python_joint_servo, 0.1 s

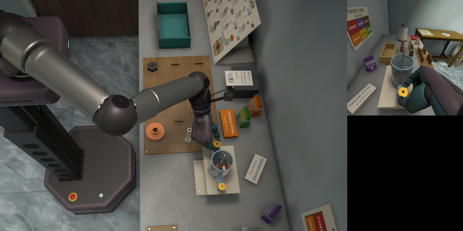R joints 40 95 59 79 50 -86 -6, 625 -181 170, 46 -18 -87, -36 -93 1, 9, tips 15 29 124, 16 61 125, 7 45 62, -10 43 56, -22 42 51. Torso joints 948. Base. Camera 437 -541 1163, 4 43 -90, 100 -6 1
arm.servo_j([0.699, 1.662, 1.027, 1.375, 0.880, -1.498, -0.099])
arm.gripper.move(0.009)
arm.move_thumb(0.015, 0.029, 0.124)
arm.move_index(0.016, 0.061, 0.125)
arm.move_middle(0.007, 0.045, 0.062)
arm.move_ring(-0.010, 0.043, 0.056)
arm.move_little(-0.022, 0.042, 0.051)
torso.move(0.948)
base.move(0.000, 0.000, 0.000)

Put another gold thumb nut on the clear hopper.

arm.servo_j([0.690, 1.678, 1.019, 1.353, 0.873, -1.485, -0.098])
arm.gripper.move(0.000)
arm.move_thumb(0.017, 0.050, 0.118)
arm.move_index(0.019, 0.043, 0.119)
arm.move_middle(0.007, 0.045, 0.063)
arm.move_ring(-0.011, 0.042, 0.056)
